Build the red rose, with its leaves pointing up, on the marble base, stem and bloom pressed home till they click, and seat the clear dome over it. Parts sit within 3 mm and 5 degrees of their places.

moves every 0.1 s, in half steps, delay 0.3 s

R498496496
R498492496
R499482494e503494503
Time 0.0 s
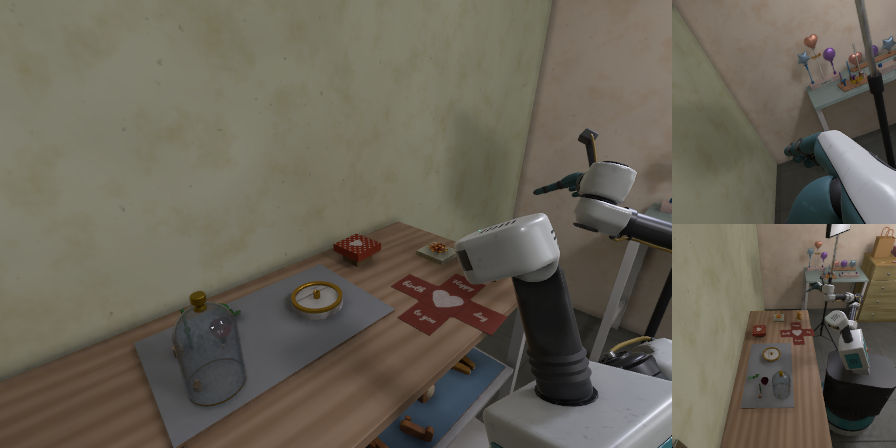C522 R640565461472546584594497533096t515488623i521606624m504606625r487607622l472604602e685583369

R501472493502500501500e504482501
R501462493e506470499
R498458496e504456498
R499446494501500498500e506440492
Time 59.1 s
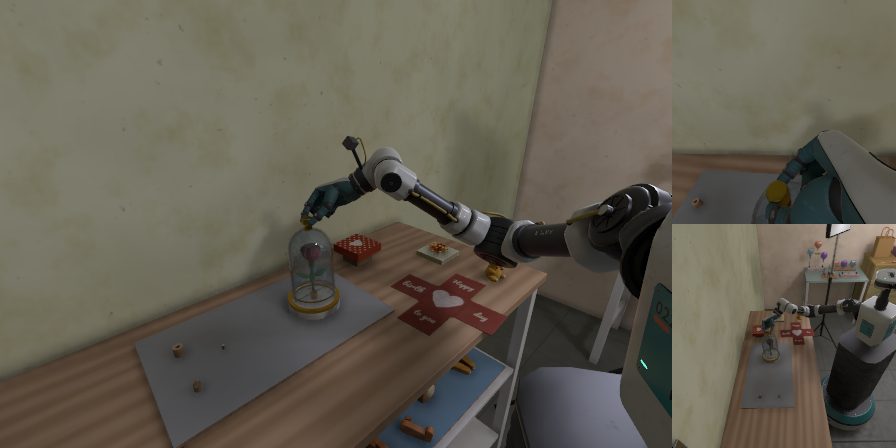C522 R479572437440564452442507581009t516529624i516564626m506545563r490543556l478541551e590584422

R495496506502500501500
R504498495505502504500
R513500485509500505500
R518498478511500506500
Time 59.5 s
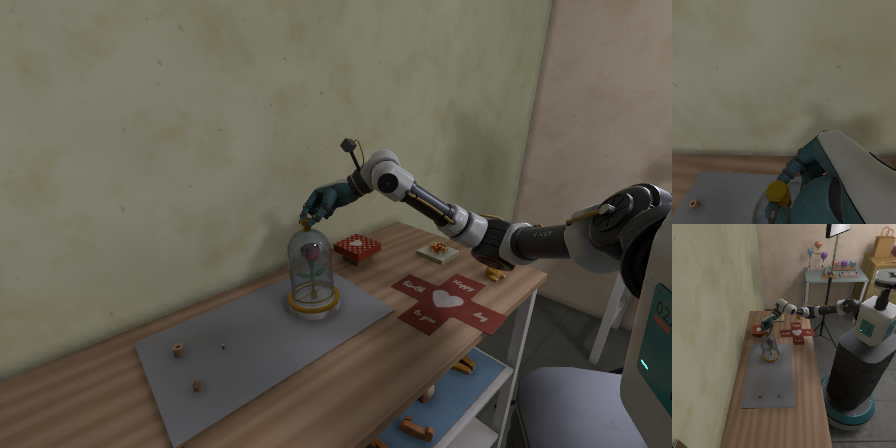C522 R478573439440564452442507581009t516530624i516564626m506545563r490543556l478541551e587585421

R516498477508500506500
R510498482505500504500
hold
hold
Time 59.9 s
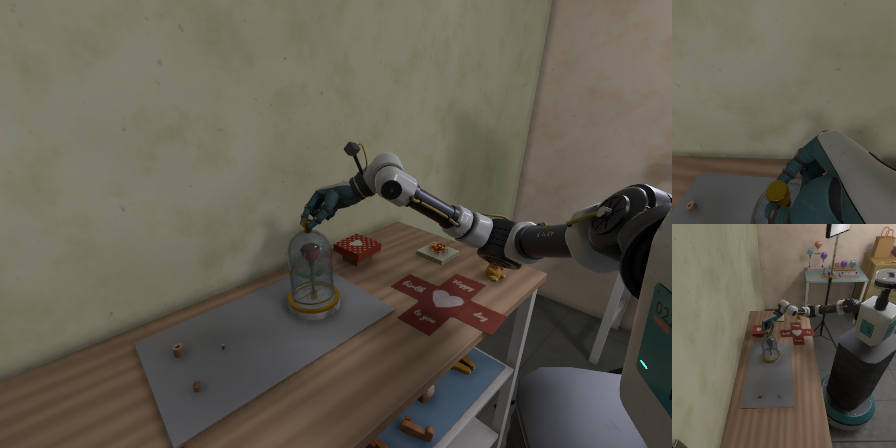C522 R480574437438565456443500582009t516530624i516564626m506545563r490543556l478541551e595583422

hold
hold
R503498497
R502502494t502518495i502483494
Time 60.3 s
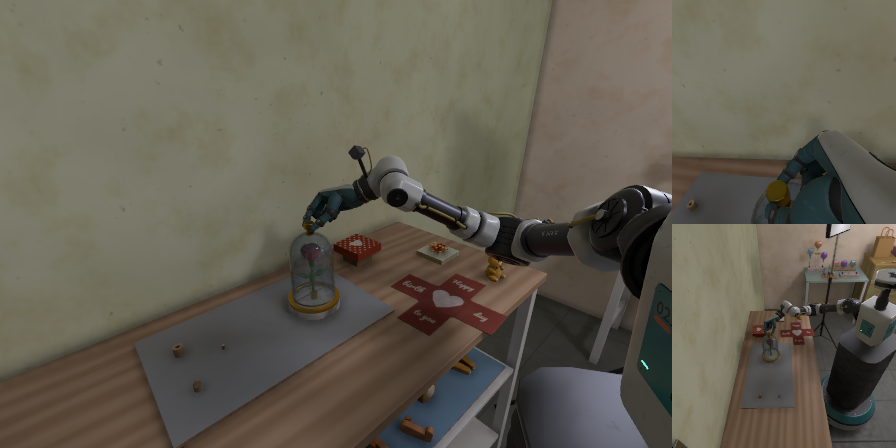C522 R480574436437564457443499582009t516530624i516564626m506545563r490543556l478541551e596583423

Rt501506499i501494499
Rt500499500i500501500
R500498497t500497500i500503500
Rt500496500i500505500
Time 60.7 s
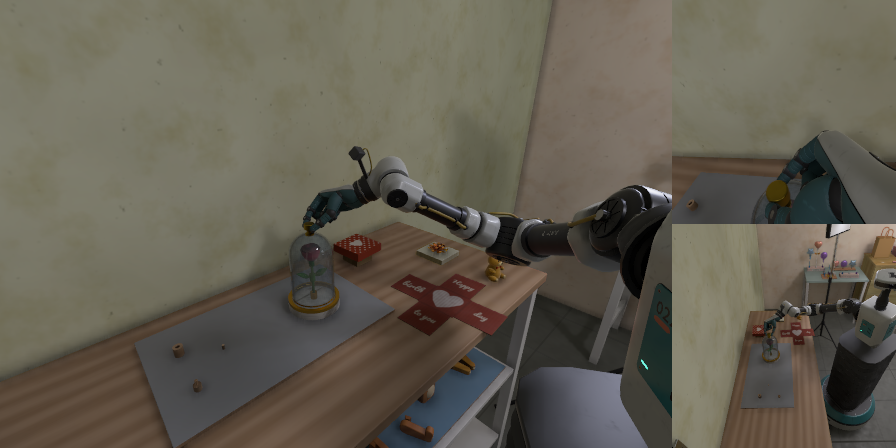C522 R480575435437564457443499582010t516529625i515564626m506545563r490543556l478541551e596583422

Rt500490499i500511499m500499505r500498504l500500503
Rt499492500i500508500m500500506r500499503l500499503
Rt499495500m500500507r500498507l501498506
Rm500500506r500499504l501499504
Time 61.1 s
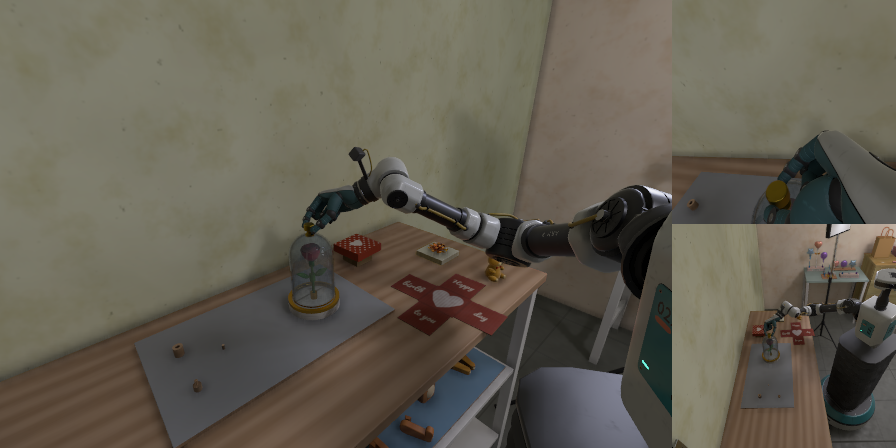C522 R480575435437564457443499582016t516525625i516568626m506545563r490543556l478541551e596584422

Rm500499505r500500504l500500503
R501494498t500496500i500505500r500500502l500500502
R507486501t500486500i500514500r500500502
R512476505r500500502
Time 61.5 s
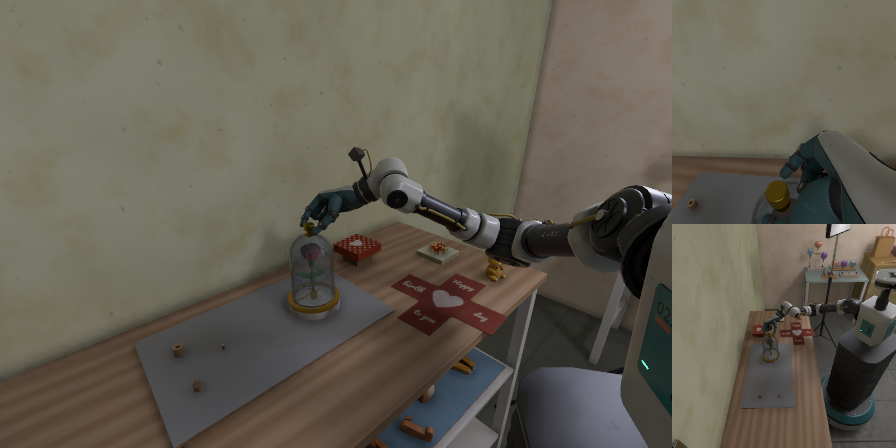C522 R480575435437564457443499582026t515518625i515575626m506544572r490541562l478540557e596584422

R515452507r500500502l501500501
R512430505r500499501
R500416497r500499501
R489420488l500499501
